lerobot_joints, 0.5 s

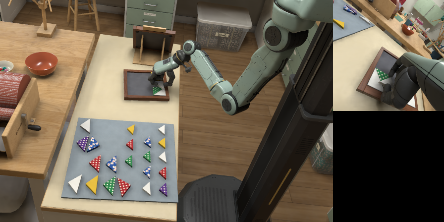R joints 54 8 99 30 -85 -53, 456 -329 45, 0 0 -100, 100 3 0, 12, tips 22 34 129, 23 78 131, 8 53 83, -13 50 73. Torso joints 671. Base. Camera 514 1056 1169, -6 -73 -68, -99 -4 13
{"j1.pos": 54.4, "j2.pos": 8.4, "j3.pos": 98.9, "j4.pos": 30.2, "j5.pos": -85.3, "j6.pos": -52.6, "grip.pos": 11, "thumb_x.pos": 22.2, "thumb_y.pos": 33.5, "thumb_z.pos": 129.0, "index_x.pos": 23.2, "index_y.pos": 77.5, "index_z.pos": 131.1, "middle_x.pos": 8.1, "middle_y.pos": 52.5, "middle_z.pos": 82.7, "ring_x.pos": -13.4, "ring_y.pos": 49.6, "ring_z.pos": 73.4, "t1.pos": 670.8, "forward.pos": 0.0, "left.pos": 0.0, "turn_left.pos": 0.0}

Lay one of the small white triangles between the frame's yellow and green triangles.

{"j1.pos": 57.5, "j2.pos": 12.7, "j3.pos": 92.3, "j4.pos": 31.4, "j5.pos": -84.8, "j6.pos": -56.5, "grip.pos": 8, "thumb_x.pos": 22.2, "thumb_y.pos": 34.6, "thumb_z.pos": 128.4, "index_x.pos": 23.3, "index_y.pos": 75.0, "index_z.pos": 130.2, "middle_x.pos": 8.1, "middle_y.pos": 52.4, "middle_z.pos": 83.1, "ring_x.pos": -13.4, "ring_y.pos": 49.6, "ring_z.pos": 73.3, "t1.pos": 670.8, "forward.pos": 0.1, "left.pos": 0.0, "turn_left.pos": 0.0}
